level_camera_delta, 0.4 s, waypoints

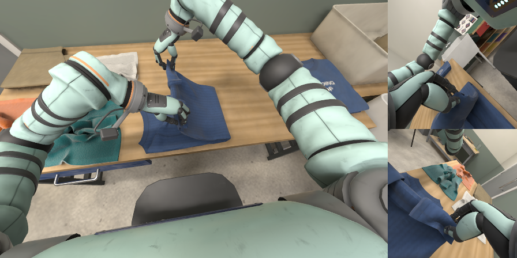R -74 319 384, 13 99 2, -98 13 -14, 3, tips 14 34 103, 18 50 105, 2 49 104. L -35 319 168, 22 97 4, -96 22 -14, 2, tips 14 -36 102, 18 -51 105, 2 -50 104. Base. Head -9 54. Camera 1290, 3 91 42, 100 -3 0

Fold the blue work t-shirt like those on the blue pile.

R464534492501500495497t505534478i498474487m502488494 L462534491501500491498t505468479i498525487m501512494 B500500500
